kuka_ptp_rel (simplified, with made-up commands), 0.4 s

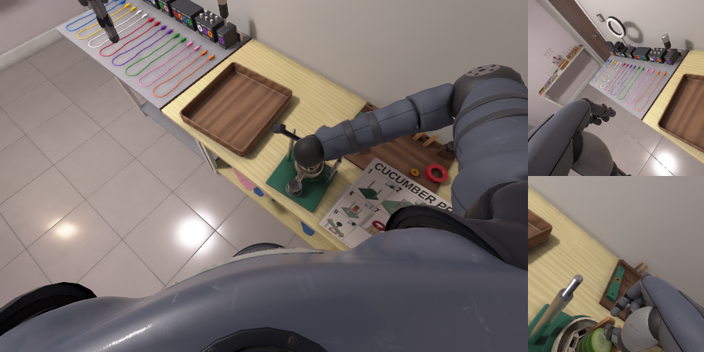R joints 69 43 -116 118 24 -100 142, 434 -260 145, 11 -13 -99, 63 -76 17, 4, tips 15 33 124, 16 61 125, 6 42 71, -10 40 63, -21 39 58. L joints 97 39 -71 106 64 -103 73, 560 170 524, 1 0 -100, -97 -26 0, 96, tips 15 12 123, 21 -106 124, 4 -106 125, -13 -107 122, -28 -104 102. Torso joints 865. Base. Head -12 66. Camera 108 -12 753, 40 -8 -91, -21 -98 0

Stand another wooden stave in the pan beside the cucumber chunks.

R: PTP_REL {A1 2.02, A2 1.86, A3 1.54, A4 3.25, A5 1.55, A6 -1.82, A7 -1.75}
R: GRIP(6.8)
R: SET_thumb({thumb_x -0.2, thumb_y -2.2, thumb_z 0.0})
R: SET_index({index_x -0.9, index_y 2.0, index_z 0.0})
R: SET_middle({middle_x 0.3, middle_y 0.5, middle_z 1.3})
R: SET_ring({ring_x 0.0, ring_y 0.0, ring_z 2.8})
